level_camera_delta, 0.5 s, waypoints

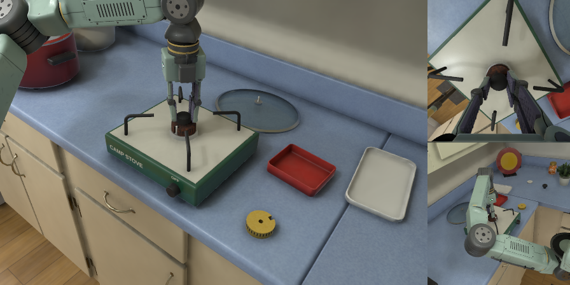R -44 449 676, 0 100 0, 96 -1 26, 32. Base. Camera 575, 4 62 78, 100 -6 0

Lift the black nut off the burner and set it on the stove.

R488483483500516500469 B500500500
